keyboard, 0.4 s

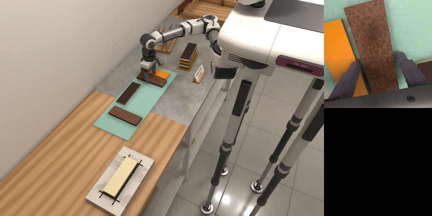R -86 944 1094, 1 100 0, -48 0 -88, 64. Base. Camera 984, -2 74 67, 100 2 0

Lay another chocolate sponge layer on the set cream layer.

> d2 f8 s2
